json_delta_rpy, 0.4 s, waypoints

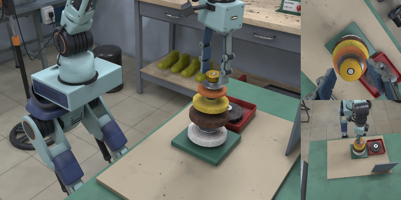R 578 5 248, 0 1 -100, -92 39 0, 62. Base. Camera 922 -691 630, -53 67 -53, 78 62 0

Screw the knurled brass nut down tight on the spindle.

{"arm": {"position": {"x": -1.5, "y": 0.1, "z": 31.3}}, "base": {"forward": 0.0, "left": -0.1, "turn_left": 0.0}}
